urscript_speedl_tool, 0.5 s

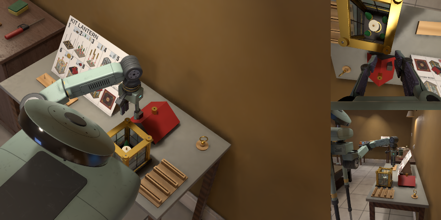R -34 1301 1108, 0 100 0, -84 0 55, 45. Base. Camera 1504, 6 75 65, 100 -8 0

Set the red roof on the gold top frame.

speedl(in_tool([-0.057, -0.016, -0.014, -0.01, -0.01, -1.24]), a=5)
rq_move(153)
set_base([0.000, 0.000, 0.000])
